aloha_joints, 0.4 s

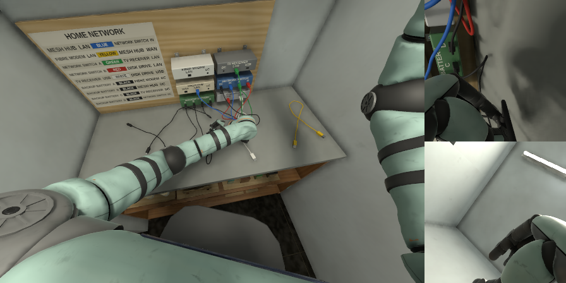R joints 91 24 3 87 105 -30 -57, 476 -50 812, 60 71 37, -62 13 77, 16, tips 13 20 104, 12 60 105, 6 36 63. L joints 53 1 -46 62 45 -152 109, 510 115 36, -27 67 -69, -93 -38 0, 0, tips 12 -31 105, 13 -50 105, 5 -37 60. Torso joints 266. Base. Head 12 51. Camera 120 14 580, 53 13 -84, 20 -98 -2
[0.917, 0.024, -0.796, 1.077, 0.782, -2.660, 1.902, 0.00, 0.012, -0.031, 0.105, 0.013, -0.050, 0.105, 0.005, -0.037, 0.060, 1.582, 0.414, 0.051, 1.515, 1.828, -0.530, -1.002, 0.20, 0.013, 0.020, 0.104, 0.012, 0.060, 0.105, 0.006, 0.036, 0.063, 0.266, 0.000, 0.000, 0.000, 0.204, 0.890]

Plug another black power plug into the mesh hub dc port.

[0.950, 0.244, -0.922, 1.485, 0.891, -2.623, 1.665, 0.00, 0.014, -0.040, 0.101, 0.015, -0.042, 0.103, 0.005, -0.037, 0.056, 1.582, 0.414, 0.051, 1.514, 1.829, -0.530, -1.003, 0.20, 0.014, 0.019, 0.104, 0.012, 0.060, 0.105, 0.006, 0.037, 0.062, 0.266, 0.000, 0.000, 0.000, 0.204, 0.890]
